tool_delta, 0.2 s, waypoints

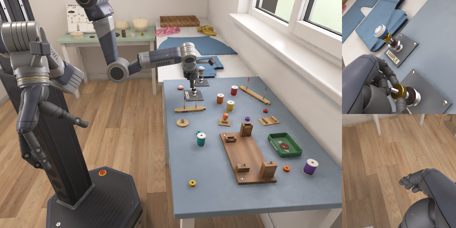R -239 336 373, 56 83 -3, -51 32 -80, 96, tips 15 -12 123, 21 106 124, 4 106 125, -13 107 122, -28 104 102. L 108 533 1016, 0 100 0, -23 0 -97, 10, tips 17 -29 106, 18 -65 108, 6 -44 71, -10 -40 63, -21 -39 57. Base. Camera 591, -1 57 82, 100 1 0

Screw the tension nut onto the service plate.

R500500500 L501500501500500553490t501488496i502512495m500500497r500500497l501499499 B500500500
